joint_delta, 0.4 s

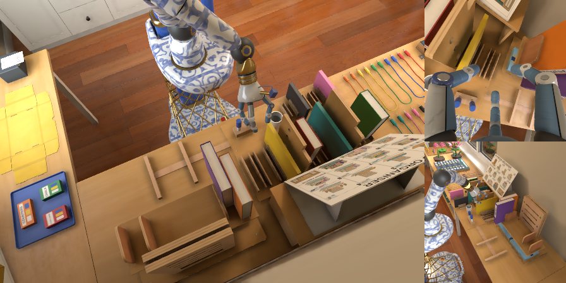R joints 49 26 78 129 93 -41 1, 525 87 256, 61 -7 -79, -4 -100 6, 64, tips 0 -40 146, 34 20 146, -34 20 146. Torso joints 519. Base. Camera 929 -170 1129, -42 9 -90, 39 92 -9

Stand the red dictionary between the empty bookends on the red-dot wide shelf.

R235521434442487328638501t500500500i500500500m500500500 T501 B500500500
